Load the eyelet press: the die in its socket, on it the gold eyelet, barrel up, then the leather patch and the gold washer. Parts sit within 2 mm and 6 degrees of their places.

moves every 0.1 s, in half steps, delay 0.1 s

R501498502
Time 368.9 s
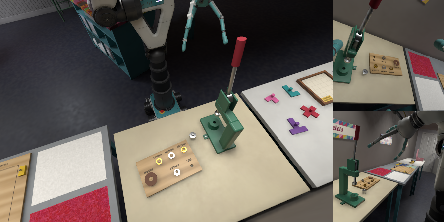C558 R521591382490550414401490505175t500404700i583548700m417548700e463495419

Rt500512505i495498503m505497503
Rt500556515i474488510m524486510
Rt500601509i444473514m554468514
Rt500627484i434468510m563463510
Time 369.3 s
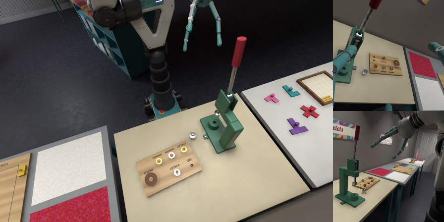C558 R521591381490550414401490505127t500445713i566540707m433539707e463495419

Rt500609462i443472502m555468502
Rt500561468m531481498
Rt500520486i492496500m506496500
Ri500499499m498501500
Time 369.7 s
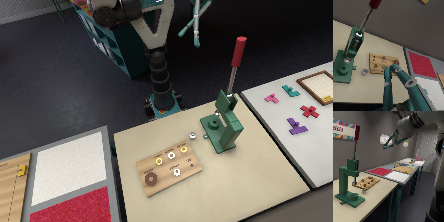C558 R521591381490550414401490505045t500573679i502509713m495501713e463495419

Rt500484510i498496490m500502490
Rt500455520i505497464m504499464
Rt500438518i506497443m497504443
Rt500454509i512502448m490510449
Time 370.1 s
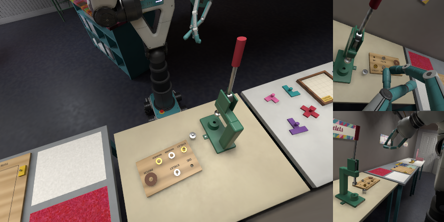C558 R521591381490550414401490505020t500540695i503506689m498497687e463495419

Rt500472503
Rt500484503i502503489m498505489
Rt500493501i502501496m498501496
Rt500493500i498499500
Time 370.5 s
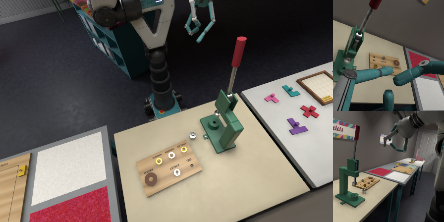C558 R521591381490550414401490505008t500503699i513507648m487507648e463495419

Rt500492498i492496505m499501499
Rt500491498i492496505
Rt500488500i492495505
Rt500485501i492495504
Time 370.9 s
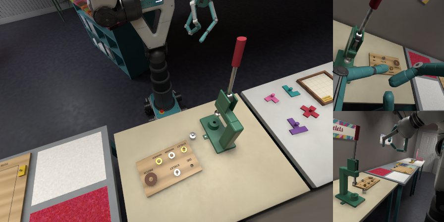C558 R521591381490550414401490505008t500492698i506504652m486508646e463495419

Rt500484501i492495504
Rt500484501i493496504
Rt500488501i497498505
Ri500500507
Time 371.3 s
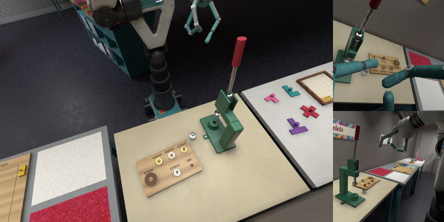C558 R521591381490550414401490505020t500470699i496498658m486508646e463495419

Rt500498500i502501507
Ri503502507
Ri504502507
Ri504502507
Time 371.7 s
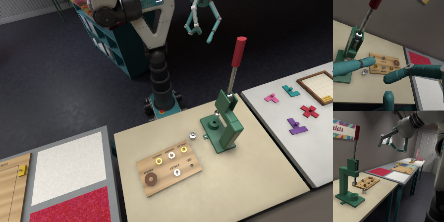C558 R521591381490550414401490505021t500467700i499499668m486508646e463495419

Ri504503507
Ri504503507
Ri505503507
Ri505503507
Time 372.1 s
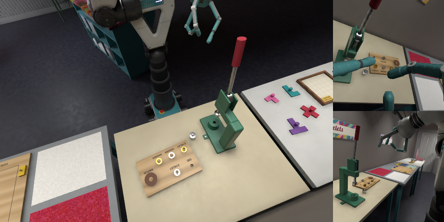C558 R521591381490550414401490505024t500467700i505503677m486508646e463495419

R502498504i505503506
R500498506i505503506
Ri506503506
Ri506503506
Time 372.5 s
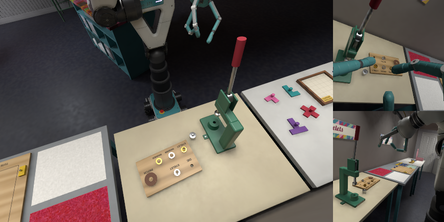C558 R521591382490550414401490505028t500467700i511506685m486508646e463495419

R502498504i506503505
Ri506504505
Ri506504505
Ri506504505
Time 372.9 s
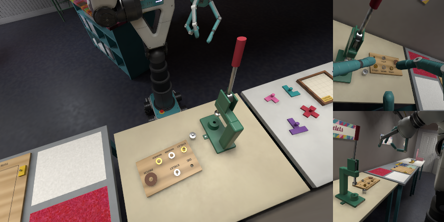C558 R522591382490550414401490505034t500467700i519511693m486508646e463495419

Ri507504504
R505500502502498499500i506503503
R517502499505494496500
R535506496511488489500
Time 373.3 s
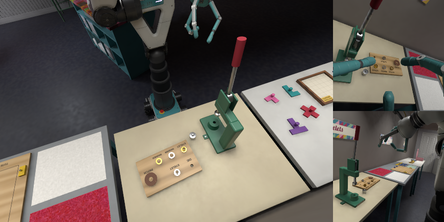C558 R522591382491550414401490505042t500467700i528516699m486508646e463495419

R555510492518480481500
R576514490527472476500e471510417
R593516489533464469500e463518392
R606514490537458465500e457528371
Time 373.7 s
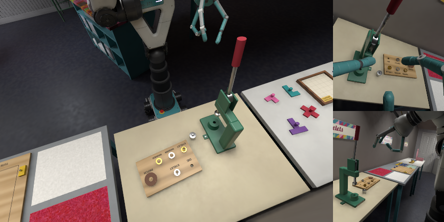C558 R532593381505559419400499494042t500467700i529517699m486508646e461496412

R614512491539454460500e449540357
R615506495542450456500e440556347
R611504497543448452500e432572338
R601500499544444451500
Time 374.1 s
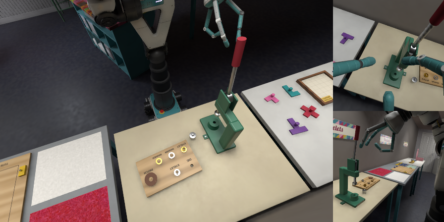C558 R549596380531569435405520475042t500467700i529517699m486508646e454501391

R587498500542444450500
R566500503540444451500
R545504505536446452500e409636356
R523510508532448456500e405644373
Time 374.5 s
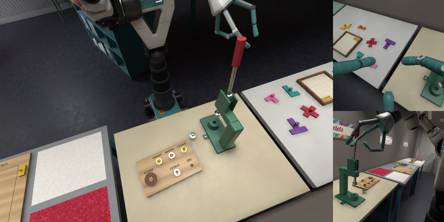C558 R567596382567567469427553457042t500467700i529517699m486508646e443516367

R503518512527450461500e404646391
R485524515522454465500e408646411
R473530518519458468500e411642427
R464534522514462472500e416632444
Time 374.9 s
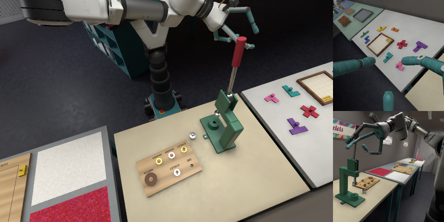C558 R568598385584554498453573451042t500467700i529517699m486508646e429537349

R460536523512468478500e425616460
R460536523509474481500e435596473
R465530521507480486500e445574482
R475522517505484491500e459554489
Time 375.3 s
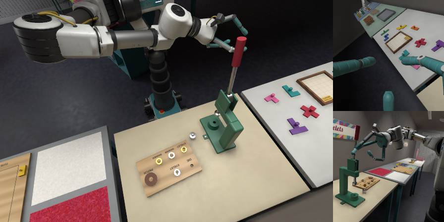C558 R562602389589542516471581449042t500467700i529517699m486508646e418555341

R486514512e471534493
Re483520496
hold
R502500504
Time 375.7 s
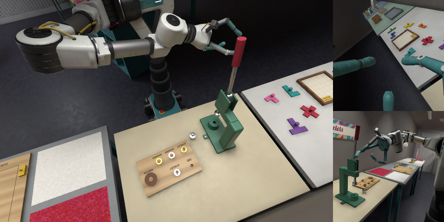C558 R560605391589540521476583449042t500467700i529517699m486508646e413562340

hold
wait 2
R502496504499498498500e494498502
R501490508500498496500e494502502
R501482513501496493500e492508501
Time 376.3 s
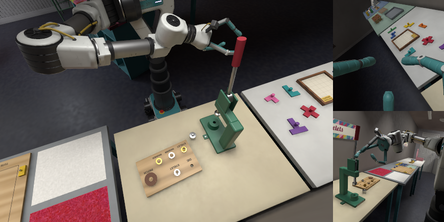C558 R560605391589539522476583449042t500467700i529517699m486508646e413562340

R501474517504494490500e489516500
R499468522505492487500e484522498
R496464526505488485500e479530496
R492462532506486482500
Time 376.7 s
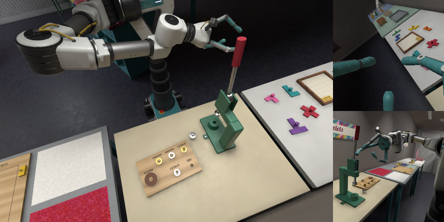C558 R560601393590535525481585450042t500467700i529517699m486508646e412564340

R486462534505484481500e477542497
R479468539503482481500e478542499
R473478539502480484500e473540498
R467494540499476487500
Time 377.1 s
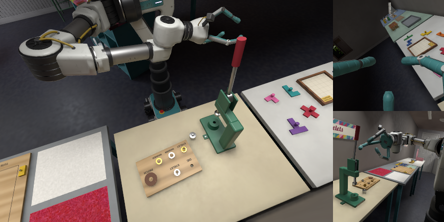C558 R558595397591526531492587451042t500467700i529517699m486508646e410569339

R461508536497476493500
R457526531492478497500e464560502
R454544526490480502500e460560504
R453568513486484508500e462562507
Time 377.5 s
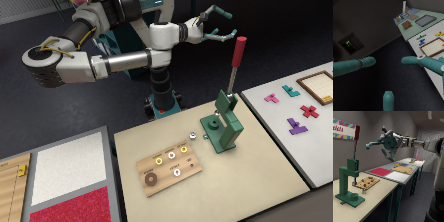C558 R552594405588521543504587450042t500467700i529517699m486508646e406576339

R454592500482488514500e463564509
R455612482478494520500e462564512
R459630463474500526500e460564513
R461642443472508531500e460558514
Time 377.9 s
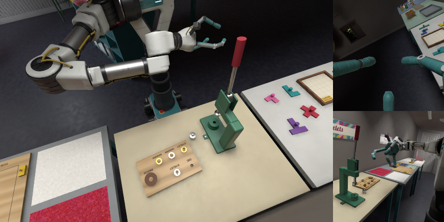C558 R544607406584528547504583444042t500467700i529517699m486508646e400585340

R463652422471516534500e461556516
R462654403470524537500e462550518
R460654384470530537500e460548519
R457646371470536537500e465542519
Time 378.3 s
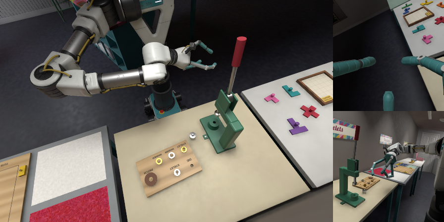C558 R537631394580548536487573433042t500467700i529517699m486508646e395594343

R453638362469540535500e465538519
R450624356470544532500e469536519
R447612353471546529500e471530519
R444596356474546526500e473528518
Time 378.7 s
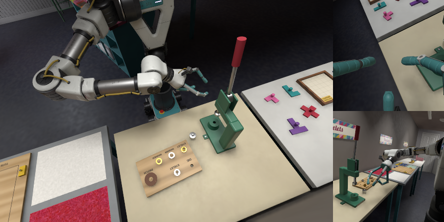C558 R530655372574566512461557428042t500467700i529517699m486508646e390601345

R443580365475544523500e477524516
R444566378478540520500e478522516
R449552394479536517500
R454540411481532512500
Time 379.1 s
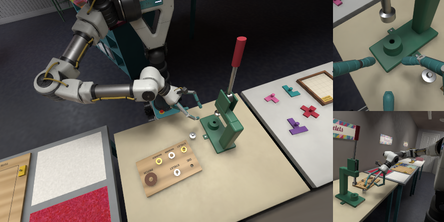C558 R521669348565575487439542433042t500467700i529517699m486508646e386605348

R461530427486526508500
R471520447490520506500
R482510468
hold
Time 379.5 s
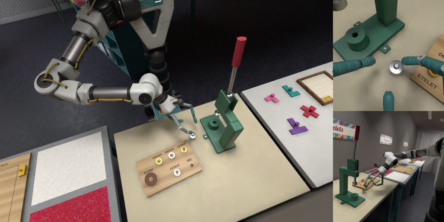C558 R513675334558576471427533440042t500467700i529517699m486508646e384607350

R498500496
R500498500498502501500
R501498502
hold
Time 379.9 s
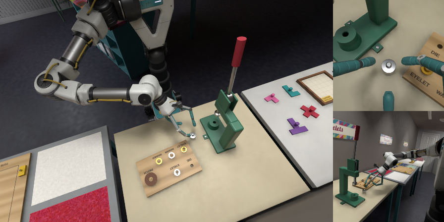C558 R512676332556577469425532442042t500467700i529517699m486508646e384607350

hold
R505510502
R508526499
R514542496
